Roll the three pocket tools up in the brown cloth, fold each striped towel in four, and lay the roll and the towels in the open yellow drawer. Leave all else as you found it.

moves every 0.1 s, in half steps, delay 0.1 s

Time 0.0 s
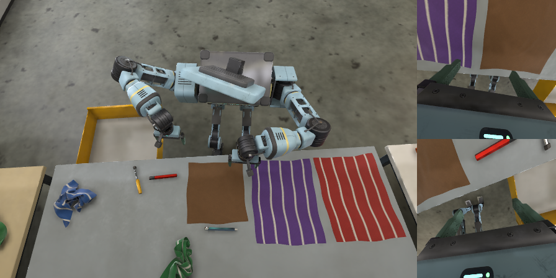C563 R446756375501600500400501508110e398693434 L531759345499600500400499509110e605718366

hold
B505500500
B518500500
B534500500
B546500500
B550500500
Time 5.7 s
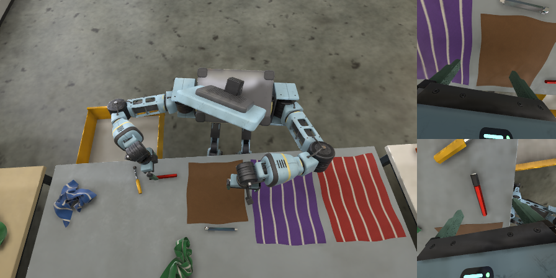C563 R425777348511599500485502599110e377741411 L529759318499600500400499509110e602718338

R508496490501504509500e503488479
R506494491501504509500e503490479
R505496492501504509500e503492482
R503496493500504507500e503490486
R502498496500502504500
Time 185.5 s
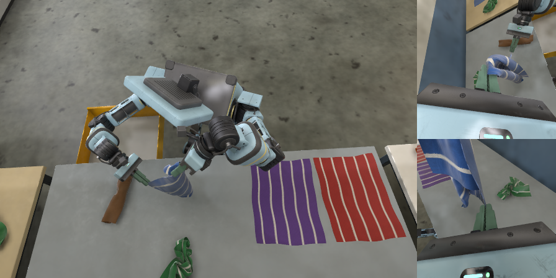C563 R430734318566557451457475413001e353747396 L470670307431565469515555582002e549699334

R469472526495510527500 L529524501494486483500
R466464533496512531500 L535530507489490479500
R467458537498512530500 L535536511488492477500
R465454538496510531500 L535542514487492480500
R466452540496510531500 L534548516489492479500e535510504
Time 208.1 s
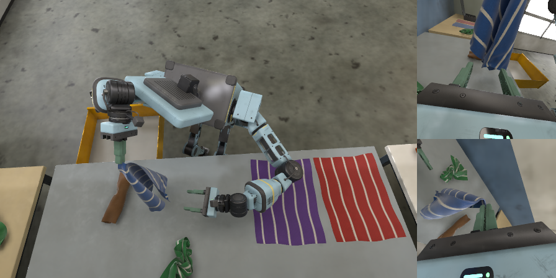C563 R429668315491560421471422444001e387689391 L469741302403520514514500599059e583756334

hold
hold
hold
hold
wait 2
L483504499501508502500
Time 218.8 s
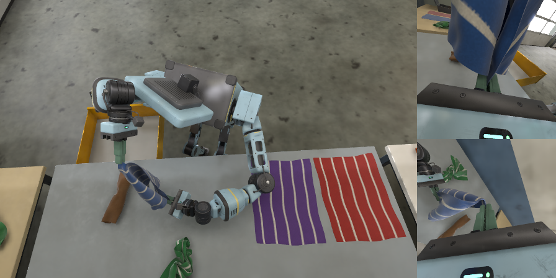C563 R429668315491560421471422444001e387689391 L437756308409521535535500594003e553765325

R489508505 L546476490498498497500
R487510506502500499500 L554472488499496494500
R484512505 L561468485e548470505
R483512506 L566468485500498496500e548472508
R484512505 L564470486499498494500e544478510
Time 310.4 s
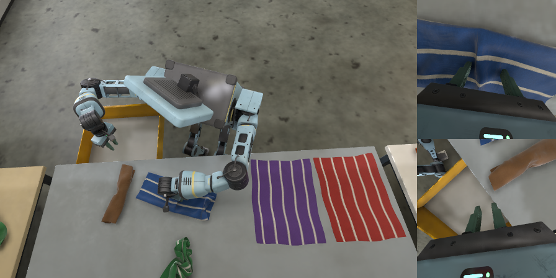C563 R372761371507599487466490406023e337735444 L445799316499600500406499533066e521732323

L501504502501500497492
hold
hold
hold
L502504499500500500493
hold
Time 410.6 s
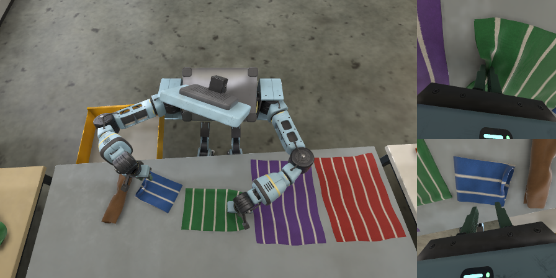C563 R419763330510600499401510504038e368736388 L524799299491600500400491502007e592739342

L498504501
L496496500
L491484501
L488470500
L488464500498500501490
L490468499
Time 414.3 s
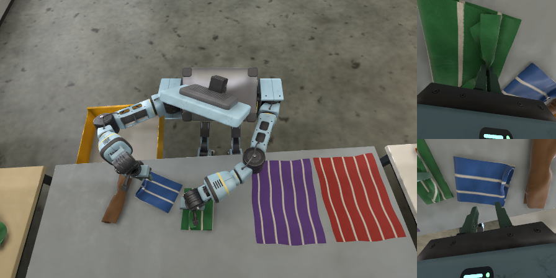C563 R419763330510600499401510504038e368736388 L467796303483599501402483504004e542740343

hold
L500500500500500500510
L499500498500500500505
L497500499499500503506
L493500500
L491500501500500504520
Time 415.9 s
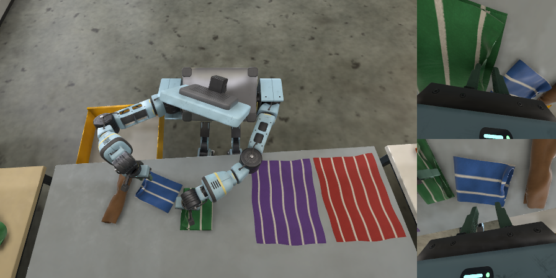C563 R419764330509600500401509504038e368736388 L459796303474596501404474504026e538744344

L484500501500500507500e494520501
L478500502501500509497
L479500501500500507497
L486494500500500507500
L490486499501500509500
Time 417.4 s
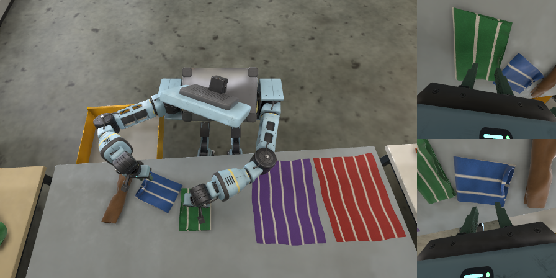C563 R419764330509600500401509504038e368737388 L475775302479598500402479504038e552735341

L506500499501500497500
hold
hold
hold
B499503500
B498508500
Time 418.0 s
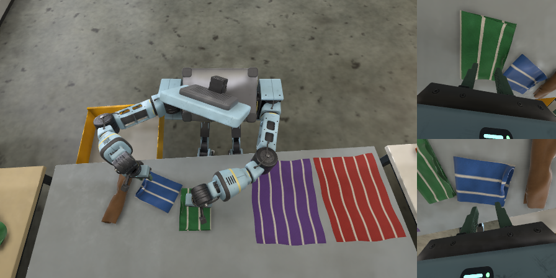C563 R419764330510600500401510504038e368737388 L475775302480598501402480504038e552735341

B497512501
B495516501
B494519501
B494522501
B493525502
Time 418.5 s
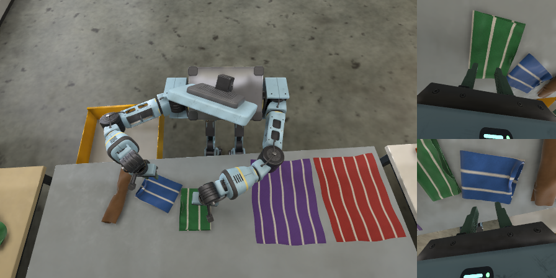C563 R428763333510600499401510504038e378737390 L485775304480598501402480503038e561735343

B492529502
B491531502
B490533502
B490535502
B490537502
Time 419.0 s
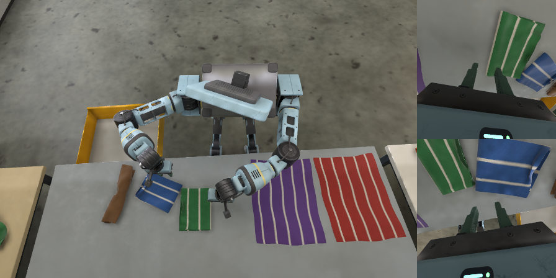C563 R446764336510600500401510503038e395737393 L503775309480598500402480502038e579735348

B489538503
B489538503
B489538502
B489538502
L500500500 B489538502
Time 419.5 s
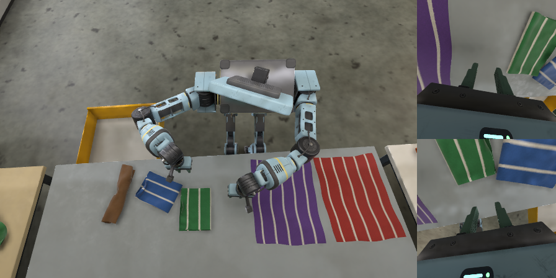C563 R468764341510600500400510502038e417737398 L526775314480598500402480502038e601735354

B489537503
B490536503
B491534502
B491532501
B491529502
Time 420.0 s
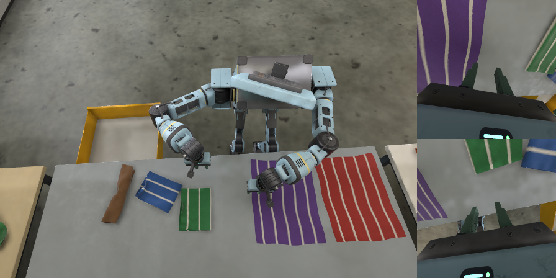C563 R488764345509600500400509501038e436737402 L546775319480598500402480501038e621735360

B492526502
B493523502
B495520501
B496517501
B496514501
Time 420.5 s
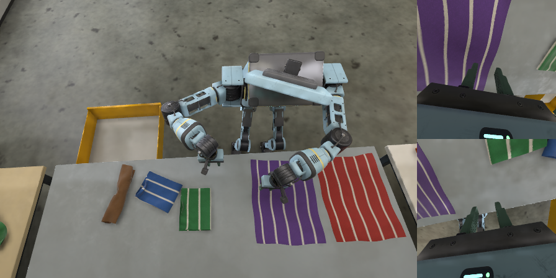C563 R501763348509600500400509501038e449737404 L559775322480598500402480500038e634735363

B497509501
B498505500
hold
hold
hold
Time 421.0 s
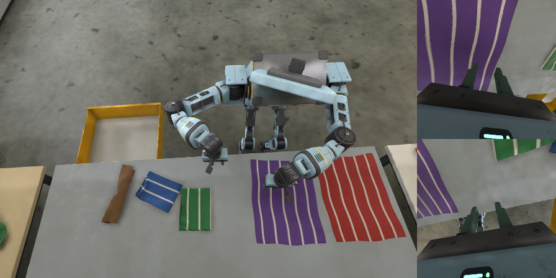C563 R504764349509600500400509501038e451737405 L562775323480598500402480500038e637735364

hold
R519506504501500502500 L523502514501500497500
R540512508499500503500 L547504530500500493500
R559518511500500504500 L566506541500500493500
R567520512500500504500 L575506548500500493500
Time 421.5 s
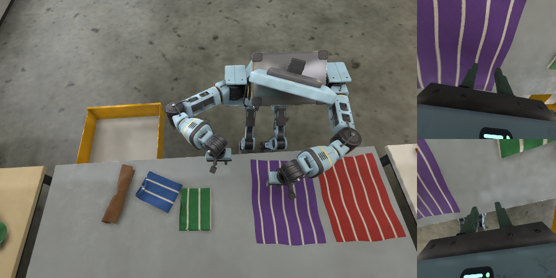C563 R511766351508600500400508501038e453737402 L570775328484599500401484500038e647736363

R573522515 L581508553500500493500e592498504
R579524517499500503500 L588508558502500492500
R583526516500500504500 L592506560502500492500
R583528516 L593508562502500492500
R583526516500500504500e548496449 L593508562502500492500
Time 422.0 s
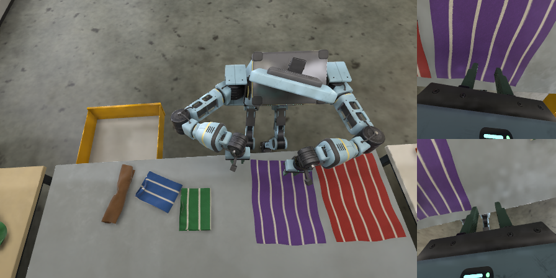C563 R532773355504600500400504500038e462738390 L594777344491600499400491500038e672736366

R579524517 L589508560502500492500
R576520516499498503500 L586506555502500492500e576500530
R568520514499498503500 L579504550502500492500e568492533
R559520511500500504500 L568504545502500492500
R548516508 L554502537502500492500
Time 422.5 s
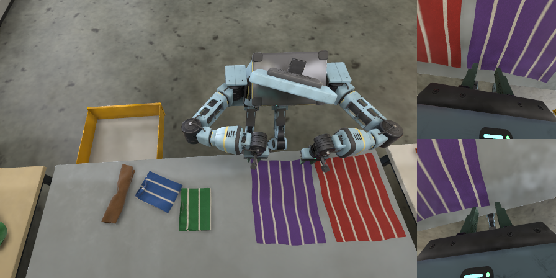C563 R551778359500600500400500500038e476737378 L616779358498600499400498500038e692736374

R528510506 L532504520
L509500506
L500500500
hold
hold
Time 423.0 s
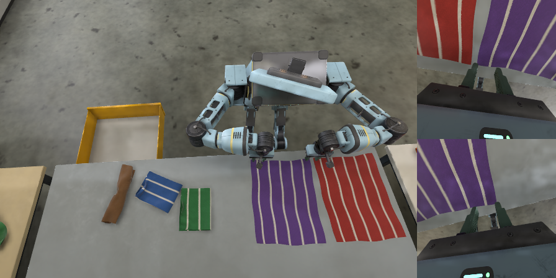C563 R555780360500600500400500500038e479738376 L620780360500600500400500500038e695736376

hold
R501522506500500500503 L496522509500500500503
R502548515501500502504 L493546516
R503568519 L494564520
R504572521 L494570520
R502558515 L495556515
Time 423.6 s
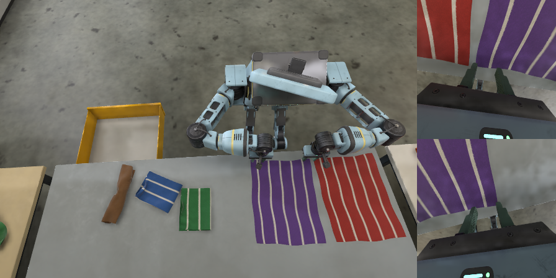C563 R555790363500600500400500500042e479745376 L619790364500600500400500500041e695743376

R501536506 L497536507
R500524500 L498522501
R500518500e500502500 L500518500
R499514498 L500514500
R500510500 L501510502e500498500
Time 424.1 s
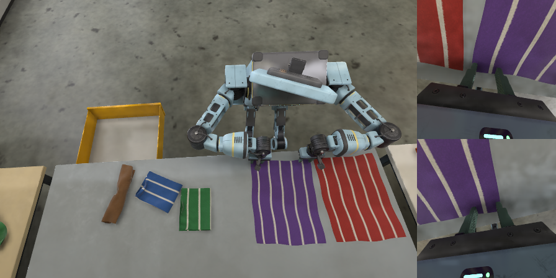C563 R556799365500600500400500500042e478747376 L618799365500600500400500500041e695747376

L500504500
hold
hold
R500504500500500500496 L500502500500500500497
R500506500
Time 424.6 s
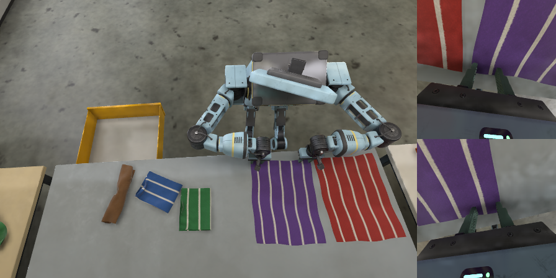C563 R556799365500600500400500500040e478748376 L618799365500600500400500500041e695746376

hold
hold
R500506500500500500493 L500502500502500499493
hold
R503506501501500502494 L497502499499500498494
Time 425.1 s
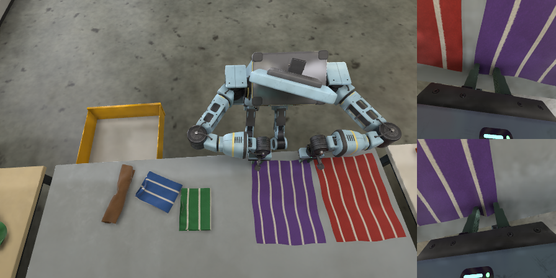C563 R556799365500600499400500500031e478748376 L618799365500600500400500500031e695746376

R506506501 L494502499
R507506500500500500494 L493502500500500500495
R507506500 L492502498
R507506500502500499495 L490502499500502500493
R510506501 L490502499
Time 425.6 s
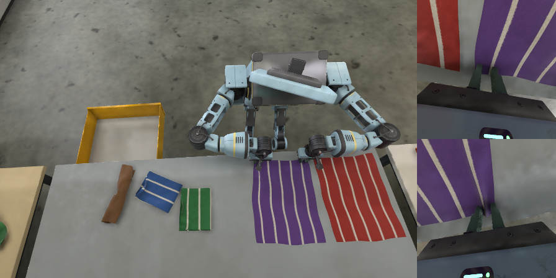C563 R558799365500600500400500500014e480748375 L616799365500600500400500500014e693747375

R510506501501500502495 L490502499500500500496
R510506501 L490502499
R510506501500500500497 L493502500500500500497
R509506499 L493502500
R507506500502500499504 L494502499
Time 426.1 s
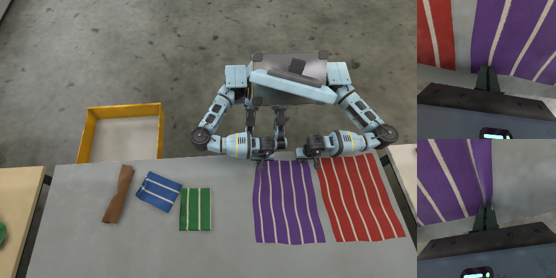C563 R560799365500600499400500500003e482748374 L614799365500600500400500500003e691747373

hold
L497502499
R500506500500500500495 L497502499500500500495
hold
R501506502
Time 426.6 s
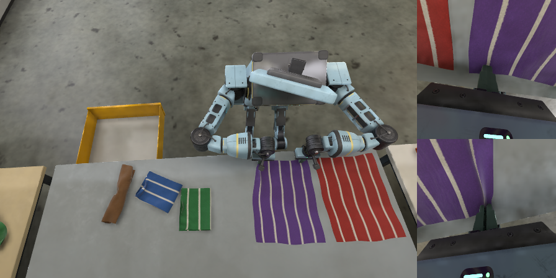C563 R561799365500600499400500500002e483748373 L613799365500600500400500500000e690747373

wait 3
R500502500 L499500498
R500492500 L499490498
R501478497 L500476496
R501462497 L500462496
R500454496 L500456496
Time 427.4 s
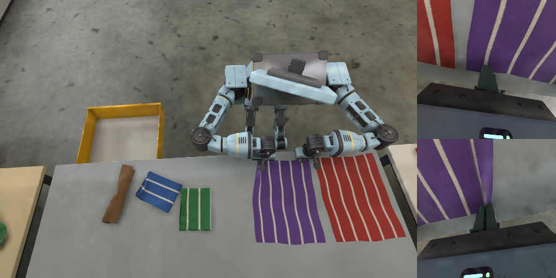C563 R561795364500600500400500500002e483746373 L613795364500600500400500500000e690744373

R501460494 L501462497
R501472497 L501472497
R502484499 L501486497
hold
R500500500
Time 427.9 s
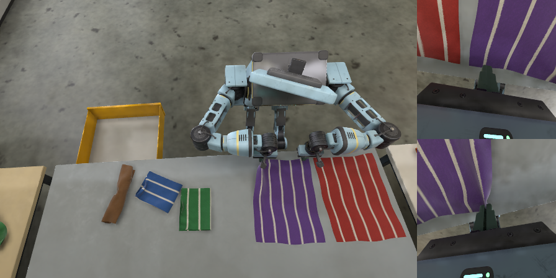C563 R561788364500600500400500500002e484743373 L613788364500600500400500500000e690741373

hold
L500500500500500500515
R500504500 L504504500
R500506500 L510508501500500500525
R500510500 L515514505
R499512503 L518518505500500500515
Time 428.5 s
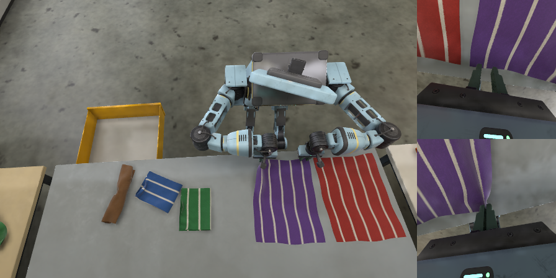C563 R561789364500600500400500500002e483743373 L615790364500600500400500500030e691742374

R499514503 L517522504
R501516502e498500501 L513522501
R501516502 L507522503
R499516503 L501522502
R499520503 L500522500
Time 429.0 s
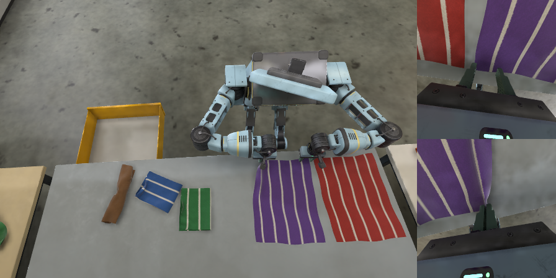C563 R561793364500600500400500500002e483744373 L618795365500600500400500500044e694746375

R498520501 L500520500
R498514501 L500518500
R501510502 L500512500
R500506500
hold
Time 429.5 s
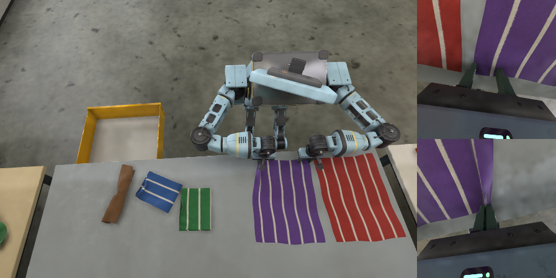C563 R561797365500600500400500500002e483747373 L618799365500600500400500500044e694748376

hold
R500500500
L500504500502500499493
hold
L500504500500500500490
L497504499500500500495
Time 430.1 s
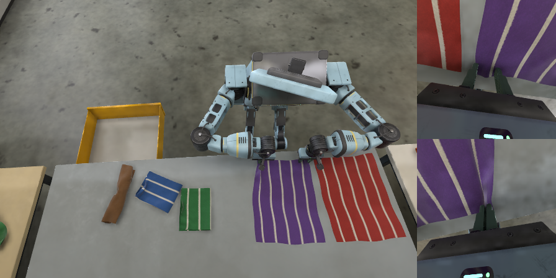C563 R561797365500600500400500500002e483747373 L618799365500600500400500500034e694748376

L497504499500500500490e499496498
L496504500500500500494e496496498
L496504500500500500497e496500498
L493504500501500502500e496502498
L491504501501500502490
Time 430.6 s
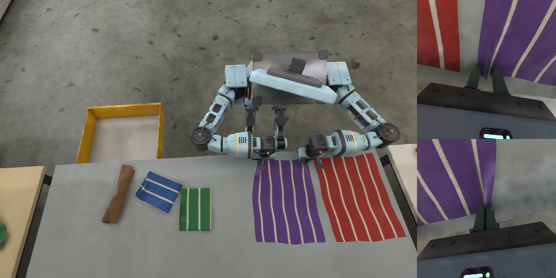C563 R561797365500600500400500500002e483747373 L616799365499600500400499500021e694747375

L493504500
L493504500500500500494
L493504500
L493504500501500502497
L494504501
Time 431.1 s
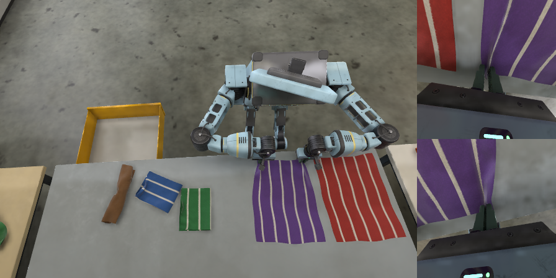C563 R561797365500600500400500500002e483747373 L615799365498600500400498500005e692747374

L496504500501500502495
L496504500
hold
hold
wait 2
R499478494 L496478493499500503500
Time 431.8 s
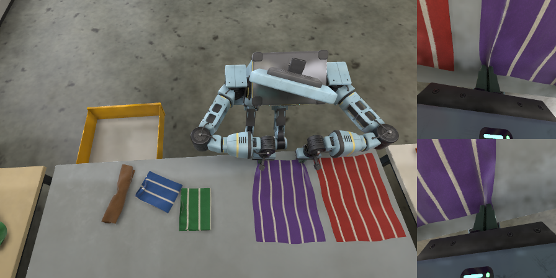C563 R561797365500600500400500500002e483747373 L614799365498600500400498500002e692747374

R499454487501500497500 L494452487
R497438483500500496500 L496428482499500503500
R496432482500500496500 L494420480
R496428482501500494500 L493418481502500503500e491456496
R497428483503500493500 L492422484503500505500e492458498
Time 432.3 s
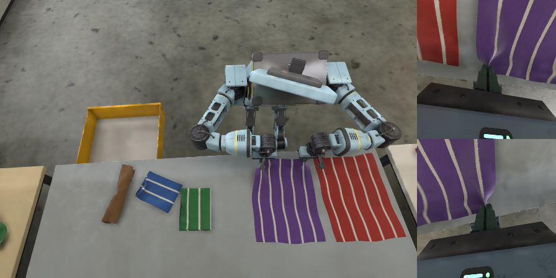C563 R560783361503600500400503500002e482739374 L613784361496600500400496500002e690739373

R493428485506498494500 L492424484504500507500e493462500
R493428485507498493500 L492426484506500506500
R492426484506500491500 L490426485506500506500
R490426485506500491500 L490428485507500507500
R490424488505500492500e498460508 L491426486507500507500e493484500
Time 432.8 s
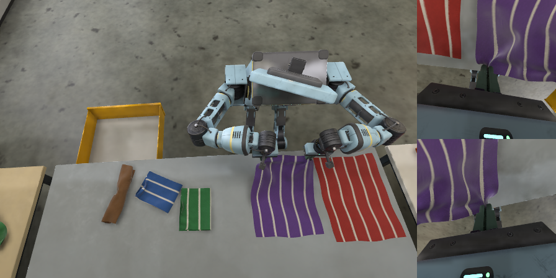C563 R558763357509599505400509500002e481732375 L610763357490599505400490500002e687730373

R493424488505500492500e497444514 L493426488506502506500e483466499
R494422490506500491500e500450512 L492426491506502506500e485444507
R493422493506500491500e503452512 L493424493504500507500e490442511
R495422496505498492500e504448514 L494426494504500507500e486456509
R498422497503498493500e509454511 L496424498504500507500e485466507
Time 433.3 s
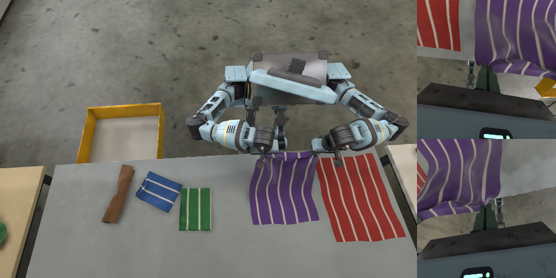C563 R556743354516598511401516500002e481718379 L608743354484598510401484500002e683718374

R499418498501500494500e516462507 L499418498501500506500e483462506
R500412500501500494500e519460507 L502412499500500504500
R500410500499500494500 L500408500500500504500
R500410500499500494500 L500412500499500506500
R500418500500500496500 L500418500499500506500
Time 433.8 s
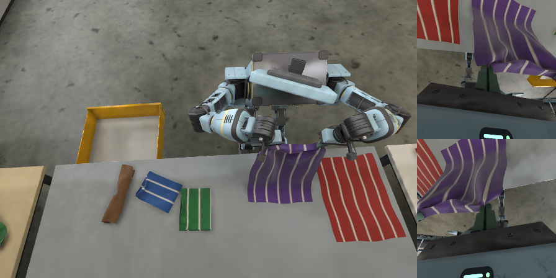C563 R555719354521597512402521500002e487707380 L608719354479597512402479500002e677707376

R500428500500500496500e524460511 L500428500500500504500
R500442500500500496500e517462515 L499444498500500504500e482464516
R498458501500500496500e511466517 L498458501e490466518
R500470504e505474516 L500470504499498503500e495474515
R501478506e502478515 L501478506e499480513
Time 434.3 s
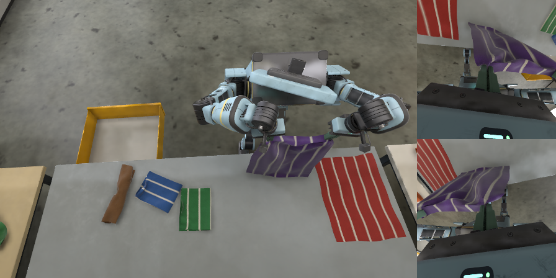C563 R555703354524596512403524500002e491697384 L608703355476596512403476500002e673698380

R501484509e500484512 L501484509e500484512
R500484512e497488511 L500486512e499486510
R500486514e496490509 L500486514e501488509
R500488514e496492509 L500488514e501490506
R500492512e497494507 L500490512e501492506
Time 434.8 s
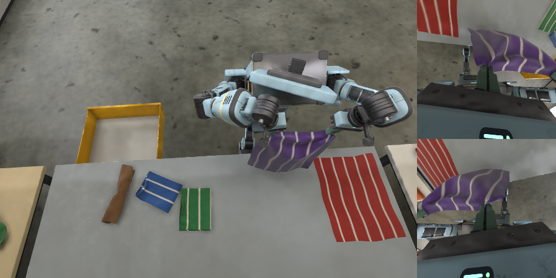C563 R556699357524596512403524500002e492694387 L608699358476596512403475500002e673694383

R501492509e497496507 L499492510e500494504
Le499496503
R499498503
hold
hold
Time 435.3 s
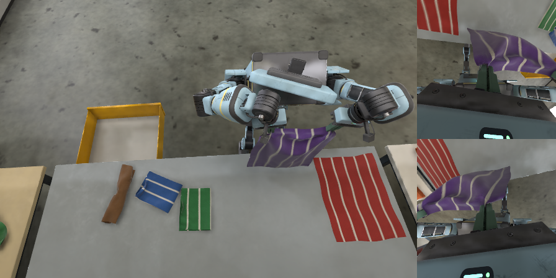C563 R556698359524596512403524500002e491693388 L608698359476596512403475500002e673693383

hold
hold
hold
hold
hold
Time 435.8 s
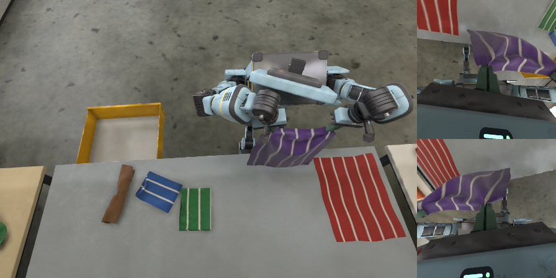C563 R556698359524596512403524500002e491693388 L608698359475596512403475500002e673693383

hold
hold
hold
hold
hold
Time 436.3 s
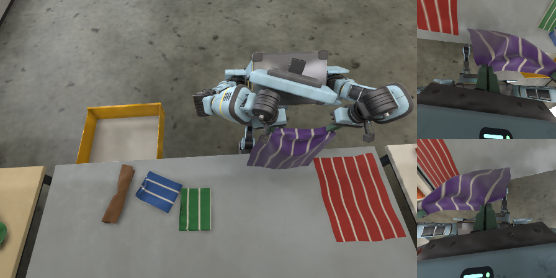C563 R556698359524596512403524500002e491693388 L608698359476596512403475500002e673693383

hold
hold
hold
R501506494 L500506496
R500510488 L501510490
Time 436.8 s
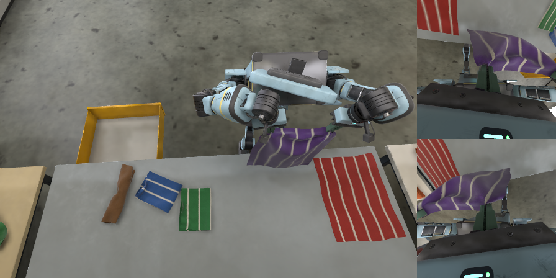C563 R556698359524596512403524500002e491693387 L608698359476596512403475500002e674694383

R499514484 L500514486
R499516484 L501516483
R501520483 L500520481
R499522479 L499520479
R498522475496502500500 L500522477497500499500
